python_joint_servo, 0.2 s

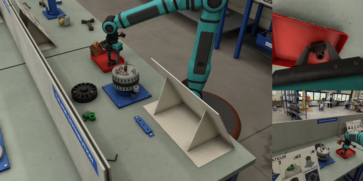R joints 26 -9 123 0 66 -68, 488 -208 31, 0 0 -100, -67 75 0, 49. Base. Camera 765 1186 894, -23 -76 -61, -96 29 -1
arm.servo_j([0.451, -0.155, 2.138, -0.003, 1.157, -1.178])
arm.gripper.move(0.049)
base.move(0.000, 0.000, 0.000)

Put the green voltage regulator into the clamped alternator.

arm.servo_j([0.432, -0.172, 2.088, -0.003, 1.226, -1.190])
